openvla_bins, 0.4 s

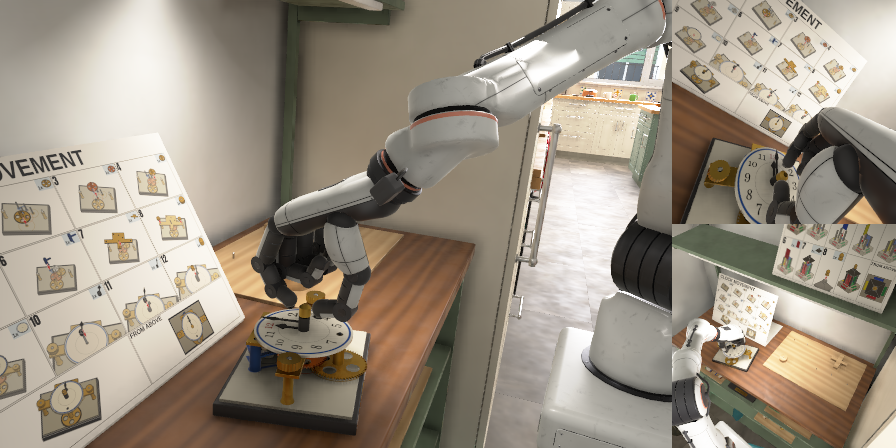R -38 109 689, -11 94 32, -87 -25 42, 10, tips 24 44 154, 25 89 156, 9 62 105, -14 58 93, -30 55 84. Camera 390, 7 -96 -29

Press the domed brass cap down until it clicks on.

130 119 125 126 127 130 17 128 128 128 128 128 128 128 128 128 128 128 128 128 128 128
